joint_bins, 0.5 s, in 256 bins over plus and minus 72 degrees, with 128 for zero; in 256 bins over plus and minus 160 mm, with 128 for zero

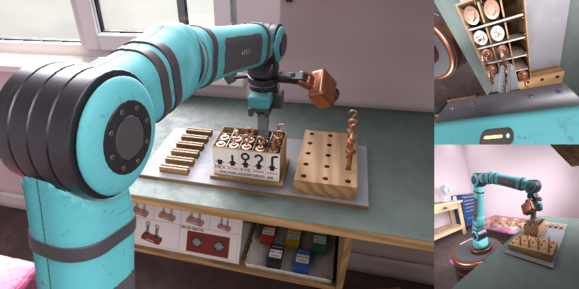R joints 12 9 94 0 76 83, 732 -147 129, 0 0 -100, 100 -9 0, 6. Base. Camera -90 -241 613, 82 21 -53, 21 -98 -6

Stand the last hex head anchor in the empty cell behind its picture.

128 128 128 128 128 128 50 128 128 128
